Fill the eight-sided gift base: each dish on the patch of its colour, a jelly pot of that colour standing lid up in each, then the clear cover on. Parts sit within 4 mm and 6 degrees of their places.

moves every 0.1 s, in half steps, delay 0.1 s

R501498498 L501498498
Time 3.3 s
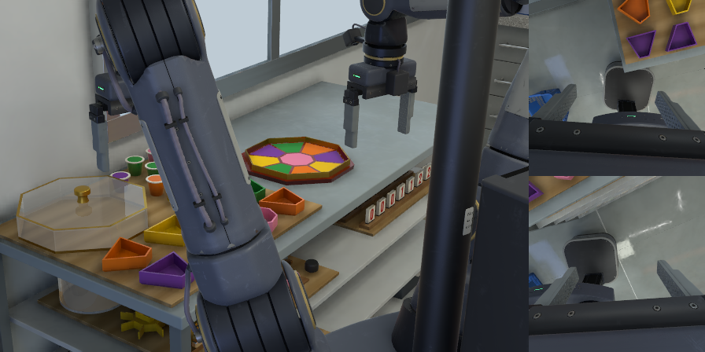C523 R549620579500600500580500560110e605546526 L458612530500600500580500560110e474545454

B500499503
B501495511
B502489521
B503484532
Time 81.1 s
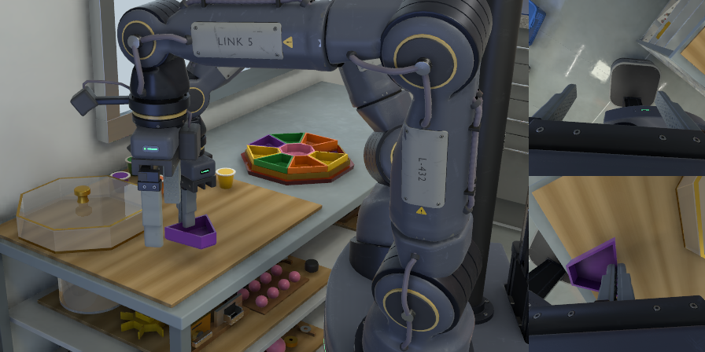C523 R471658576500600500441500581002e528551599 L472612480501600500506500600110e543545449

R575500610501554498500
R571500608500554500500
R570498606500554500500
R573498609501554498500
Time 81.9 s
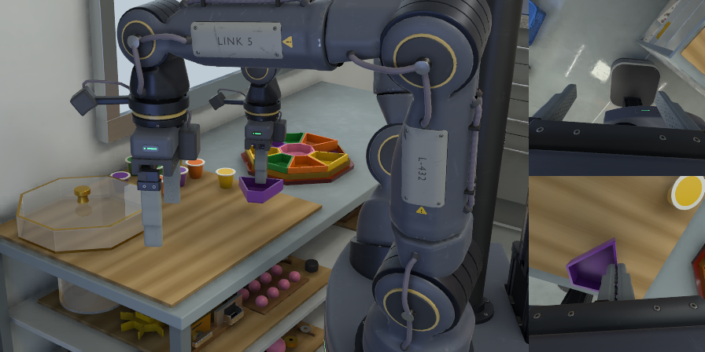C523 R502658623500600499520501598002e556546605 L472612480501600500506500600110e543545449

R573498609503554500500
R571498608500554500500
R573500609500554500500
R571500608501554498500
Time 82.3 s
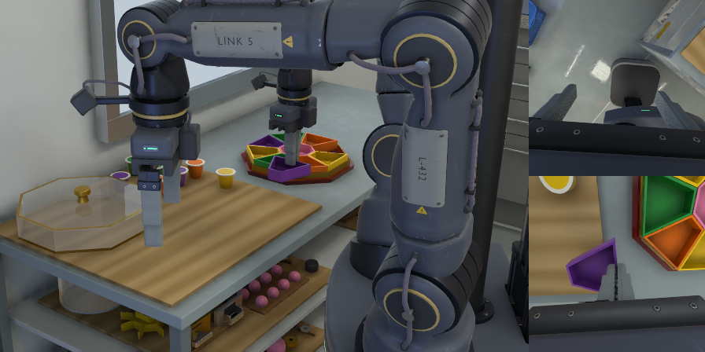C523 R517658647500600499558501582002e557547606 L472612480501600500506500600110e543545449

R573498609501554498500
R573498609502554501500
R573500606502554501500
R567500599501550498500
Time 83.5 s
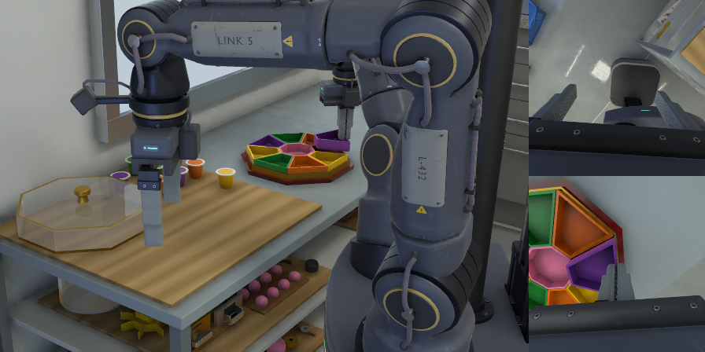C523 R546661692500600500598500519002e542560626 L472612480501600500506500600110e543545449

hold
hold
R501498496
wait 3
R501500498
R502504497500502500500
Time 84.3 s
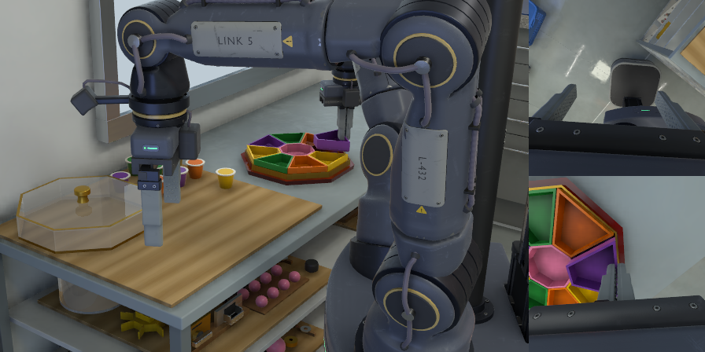C523 R546661691500600500598500519002e542560626 L472612480501600500506500600110e543545449

R502508497
R501508498
R500508497
R498508496
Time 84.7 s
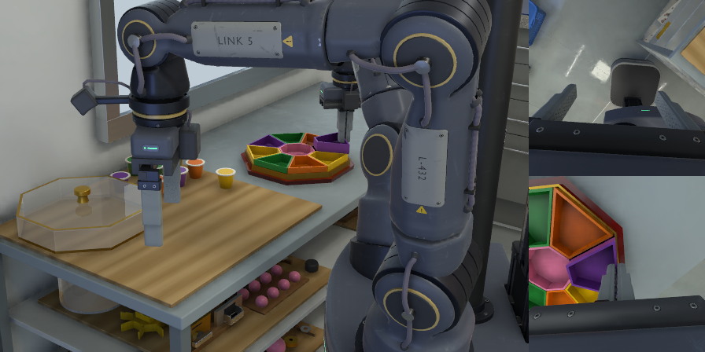C523 R546663691500600500598500518002e541561626 L472612480501600500506500600110e543545449

R497508498
R498508499
R501510498
R502510497
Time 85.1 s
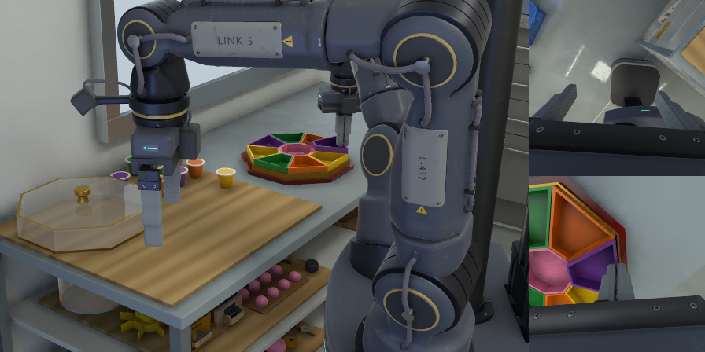C523 R545665691500600500598500518002e540562627 L472612480501600500506500600110e543545449

R502508497
R501508498
R501506498
R501502498
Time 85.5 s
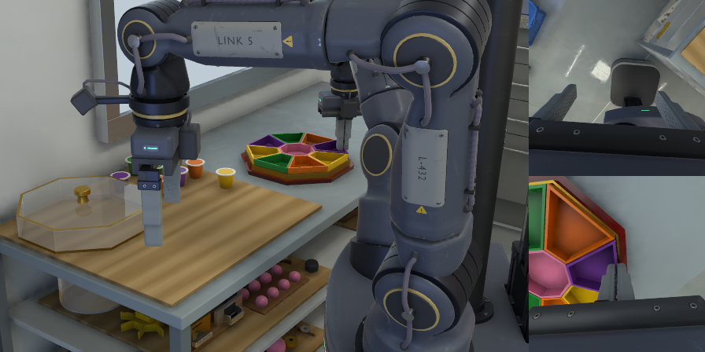C523 R545668691500600500598500518002e540563628 L472612480501600500506500600110e543545449

hold
hold
R501500498500500500514
hold
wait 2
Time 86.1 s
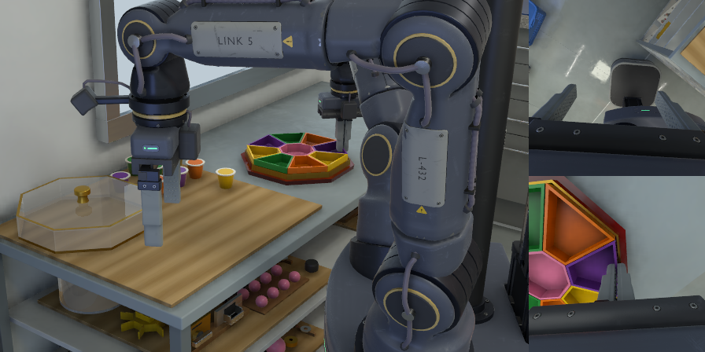C523 R545668691500600500598500518004e540563628 L472612480501600500506500600110e543545449

hold
hold
R501490498500500500536
R500474497
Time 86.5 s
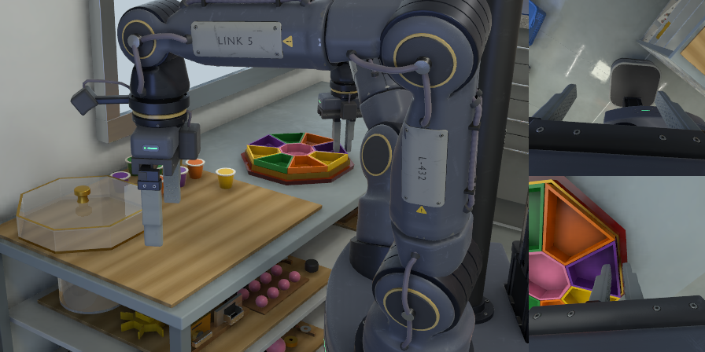C523 R545668691500600500598500518023e540563629 L472612480501600500506500600110e543545449

R489458489500498500500
R467448474500496500500
R438454455500492500500
R413474439500488500500
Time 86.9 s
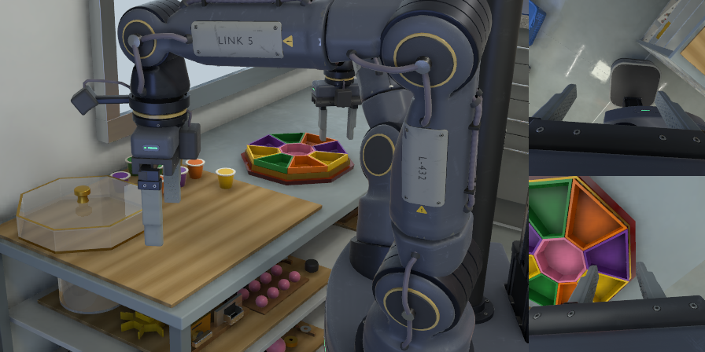C523 R540659688500600500598500521052e541558623 L472612480501600500506500600110e543545449

R396490425500488500500
R388498422500488500500
R390498423500486500500
R388498422500486500500
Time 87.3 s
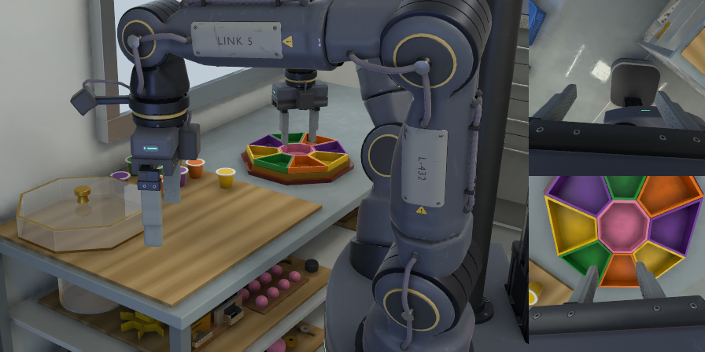C523 R516657672500600500595500530052e541553614 L472612480501600500506500600110e543545449

R390498420499486502500
R388500419499486502500
R399500428500488500500
R420500444500490500500
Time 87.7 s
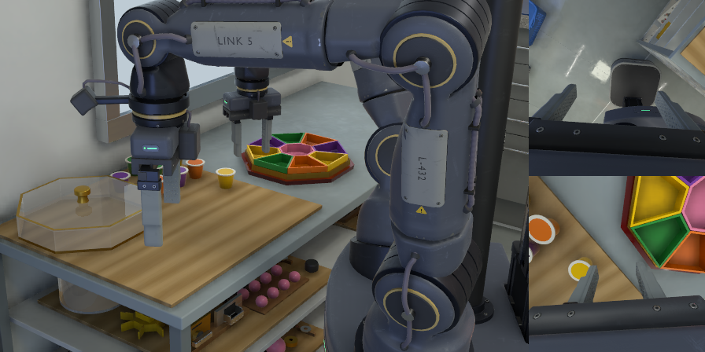C523 R492658654500600500592500540052e536552610 L472612480501600500506500600110e543545449

R443506459499492502500
R475514481
R492516491
hold
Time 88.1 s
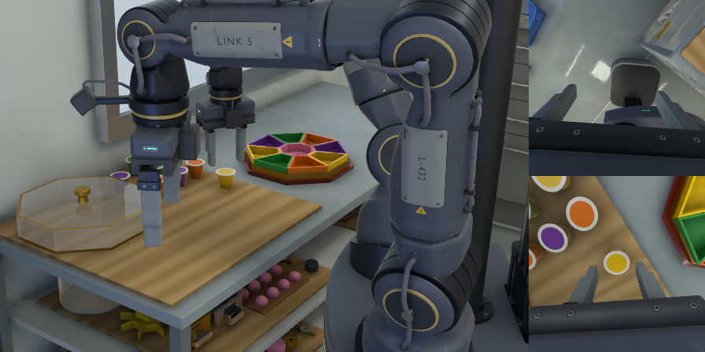C523 R482660647500600500590500544052e530553608 L472612480501600500506500600110e543545449

hold
hold
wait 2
R502498501
hold
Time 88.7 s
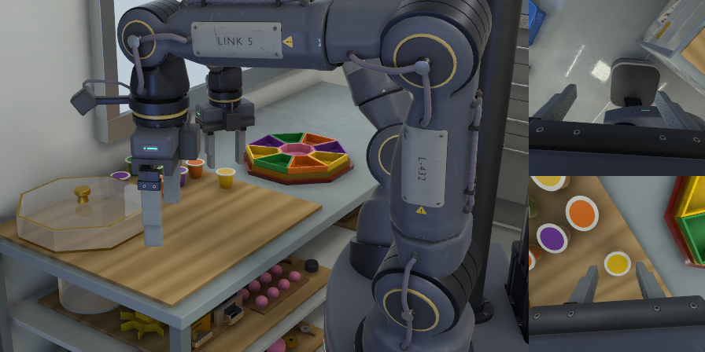C523 R481660647500600500590500544052e529554608 L472612480501600500506500600110e543545449

R503500500
R503500500
hold
hold
R501502498
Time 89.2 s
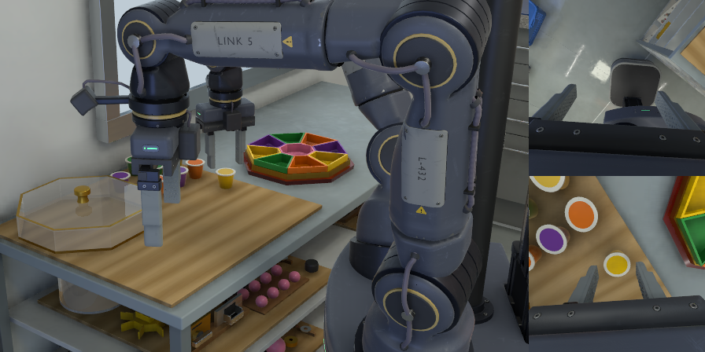C523 R482661647500600500590500544052e529554608 L472612480501600500506500600110e543545449

R503508500
R503518500
R501524498
R501522498
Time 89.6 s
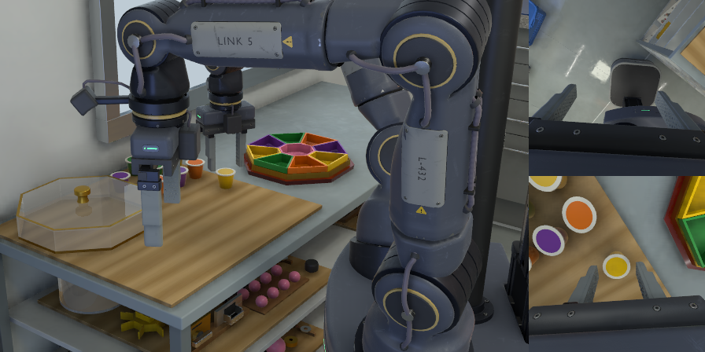C523 R482663648500600500590500544052e528554609 L472612480501600500506500600110e543545449

R504514498500500500485
hold
hold
R501498498
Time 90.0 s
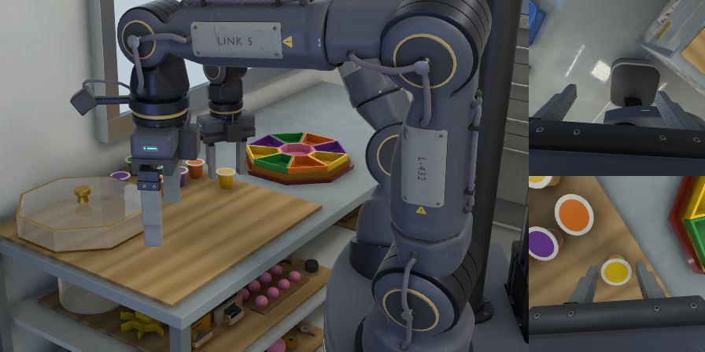C523 R482666647500600500590500544052e526556609 L472612480501600500506500600110e543545449

hold
hold
R503496500500500500496
R508484503
R518470509
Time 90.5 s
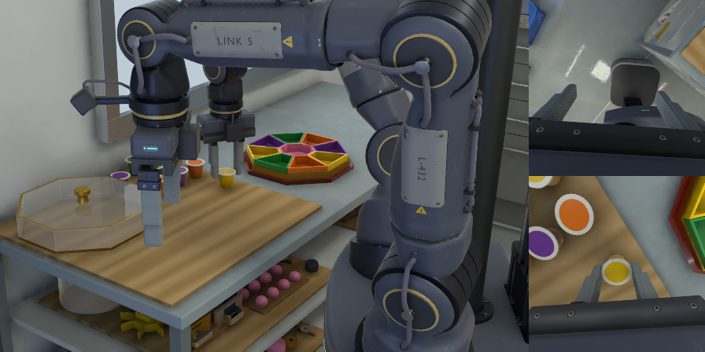C523 R482666647500600500590500544040e526556609 L472612480501600500506500600110e543545449

R546456522502498501500
R578450537
R602464551500496500500
R616486559498496499500
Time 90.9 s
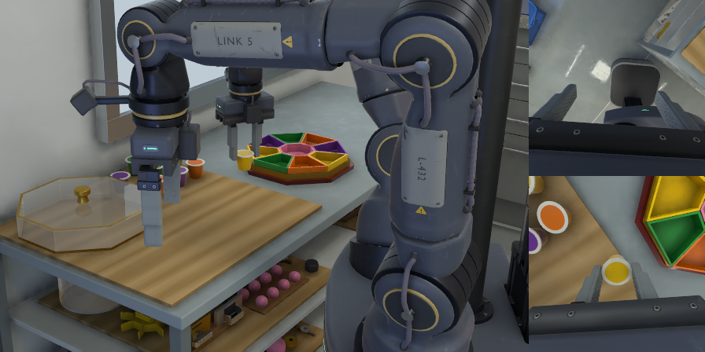C523 R494657654499600500589500545040e536551609 L472612480501600500506500600110e543545449

R621498562498496499500
R619498561500496500500
R616498559501496498500
R607500554501496498500
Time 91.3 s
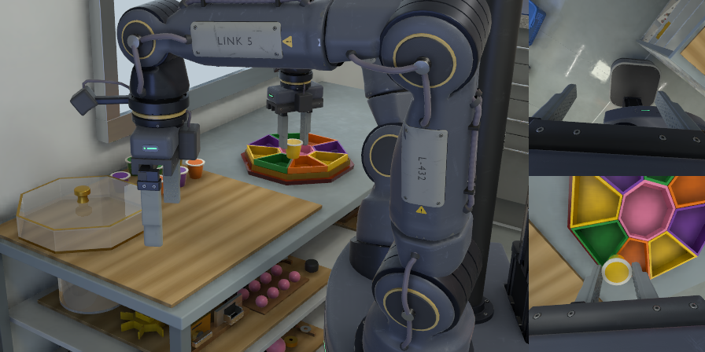C523 R520656668500600499588501548040e546550611 L472612480501600500506500600110e543545449

R581510539500496500500
R550522523
R524528511
R508526503
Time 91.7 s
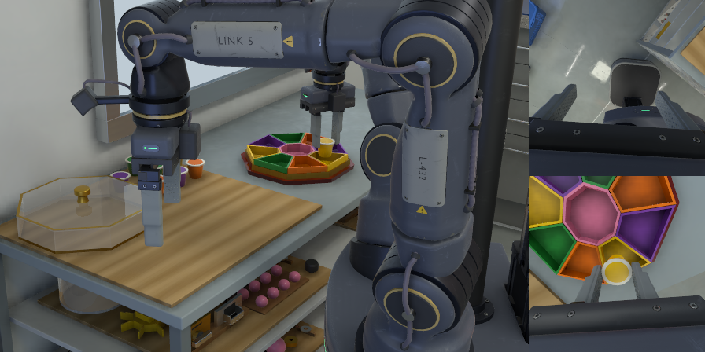C523 R535660676500600499587500550040e546552615 L472612480501600500506500600110e543545449

R503514500
hold
R502498497
hold
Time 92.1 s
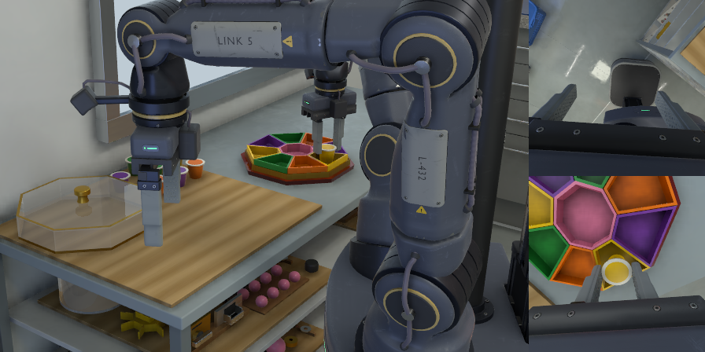C523 R536663676500600500587500550040e544554617 L472612480501600500506500600110e543545449

hold
R501498498
R501500498
R501504498
R501508498
R502508497
